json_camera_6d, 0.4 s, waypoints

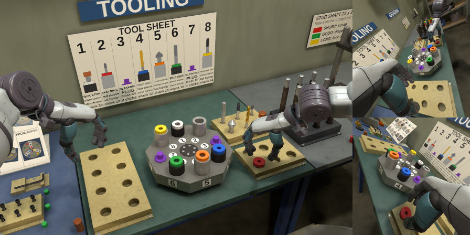R 287 118 1004, 4 82 58, -83 -29 47, 46, tips 22 25 154, 34 91 155, 9 91 155. L -242 83 802, 3 82 58, -59 48 -65, 56, tips 21 -20 153, 34 -96 155, 9 -96 155. Base. Camera 766, -4 -82 -57
{"right": {"position": [0.287, 0.118, 1.004], "rotation": [-0.550, 0.498, -0.671, -0.835, -0.291, 0.468], "gripper": 0.046, "thumb": [0.022, 0.025, 0.154], "index": [0.034, 0.091, 0.155], "middle": [0.009, 0.091, 0.155]}, "left": {"position": [-0.242, 0.083, 0.802], "rotation": [0.806, 0.321, -0.497, -0.592, 0.478, -0.649], "gripper": 0.056, "thumb": [0.021, -0.020, 0.153], "index": [0.034, -0.096, 0.155], "middle": [0.009, -0.096, 0.155]}, "base": [0.000, 0.000, 0.000]}

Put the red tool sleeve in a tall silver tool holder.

{"right": {"position": [0.289, 0.133, 1.015], "rotation": [-0.550, 0.500, -0.669, -0.834, -0.290, 0.469], "gripper": 0.045, "thumb": [0.022, 0.025, 0.154], "index": [0.034, 0.091, 0.155], "middle": [0.009, 0.091, 0.155]}, "left": {"position": [-0.243, 0.083, 0.803], "rotation": [0.806, 0.321, -0.498, -0.592, 0.478, -0.649], "gripper": 0.057, "thumb": [0.021, -0.020, 0.153], "index": [0.034, -0.096, 0.155], "middle": [0.009, -0.097, 0.155]}, "base": [0.000, 0.000, 0.000]}
